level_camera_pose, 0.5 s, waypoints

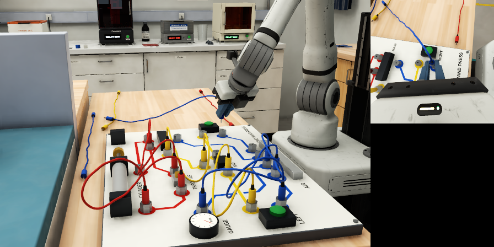R 108 304 1032, -28 78 56, 90 1 43, 12. Base. Camera 402, 0 31 95, 100 0 0
R527576508472578556590501543012 B500500500

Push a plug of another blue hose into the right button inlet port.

R528578509472577558590500543000
